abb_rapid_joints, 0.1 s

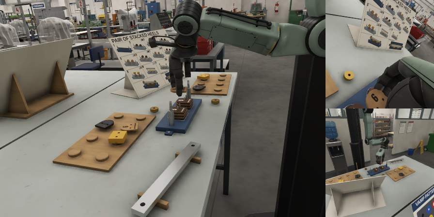R joints 40 -8 116 -37 -98 72, 279 -319 114, 0 -1 -100, -50 -87 1, 45, tips 20 24 148, 31 89 150, 7 88 149, -13 51 67. Torso joints 829. Base. Camera 748 337 368, -48 -79 -38, -84 54 -7
MoveAbsJ [39.5,-8.4,115.9,-37.2,-97.7,72.0], vmax, fine, tool0;
g_MoveTo 44.9;
Set_thumb [20.1,24.4,148.5];
Set_index [30.8,88.8,149.9];
Set_middle [7.4,87.9,148.8];
Set_ring [-13.3,51.3,66.9];
Set_torso [829.5];
Set_base [0.0,0.0,0.0];

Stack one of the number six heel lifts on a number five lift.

MoveAbsJ [36.4,-6.0,110.8,-37.6,-102.0,81.4], vmax, fine, tool0;
g_MoveTo 30.0;
Set_thumb [21.4,38.6,145.7];
Set_index [30.0,81.1,148.8];
Set_middle [7.3,81.6,146.9];
Set_ring [-13.3,51.4,66.8];
Set_base [0.3,0.0,0.0];
